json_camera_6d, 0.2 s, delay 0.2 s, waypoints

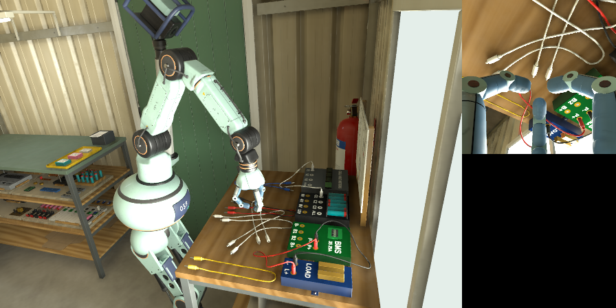R 78 186 1070, 13 92 37, 98 -6 -20, 24, tips 0 -20 132, 17 10 132, -17 10 132. Base. Camera 711, -9 -92 -39
{"arm": {"position": [0.078, 0.186, 1.070], "rotation": [0.159, -0.385, 0.909, 0.978, -0.062, -0.198], "gripper": 0.024, "thumb": [0.000, -0.020, 0.132], "index": [0.017, 0.010, 0.132], "middle": [-0.017, 0.010, 0.132]}, "base": [0.000, 0.000, 0.000]}

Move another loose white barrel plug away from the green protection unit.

{"arm": {"position": [0.090, 0.197, 1.064], "rotation": [-0.119, -0.384, 0.916, 0.989, -0.131, 0.074], "gripper": 0.024, "thumb": [0.000, -0.020, 0.132], "index": [0.018, 0.010, 0.133], "middle": [-0.017, 0.010, 0.132]}, "base": [0.000, 0.001, 0.000]}
